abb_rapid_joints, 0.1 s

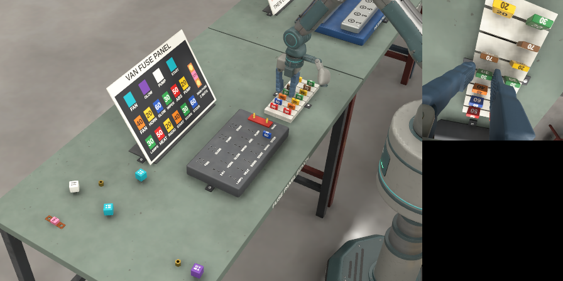R joints 28 48 101 0 31 -100, 524 -258 34, 0 0 -100, -95 30 0, 34. Torso joints 240. Base. Camera 385 1492 1346, 18 -72 -67, -97 -25 0
MoveAbsJ [27.6,48.2,101.2,0.2,30.5,-100.4], vmax, fine, tool0;
g_MoveTo 33.6;
Set_torso [239.7];
Set_base [0.0,0.0,0.0];

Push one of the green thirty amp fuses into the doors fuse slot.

MoveAbsJ [27.5,48.2,101.3,-0.5,30.1,-99.7], vmax, fine, tool0;
g_MoveTo 0.0;
